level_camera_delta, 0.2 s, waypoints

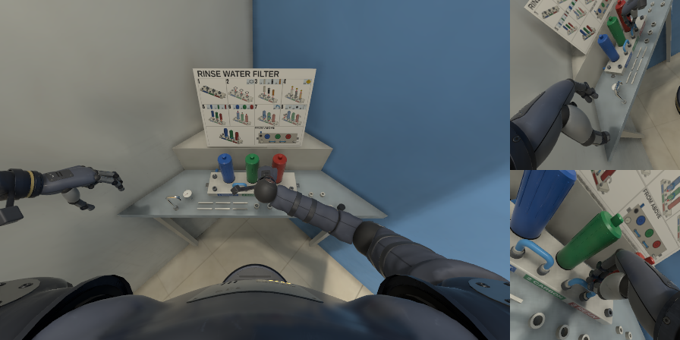R 43 633 378, 14 98 17, -2 -17 99, 0, tips 15 43 124, 24 52 125, 7 51 126, -10 41 60, -21 41 54. L -443 455 224, 0 100 0, -62 0 -79, 68, tips 15 -5 124, 24 -89 126, 6 -88 125, -10 -40 66, -22 -39 60. Base. Head 0 55. Camera 736, 0 82 57, 100 0 0

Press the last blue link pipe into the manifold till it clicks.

R501496500500500500504t500491500i500509501m500509500r500499503l500500502 L500499499500500500499i501500500m500499500r500500499l500500499 B500500500
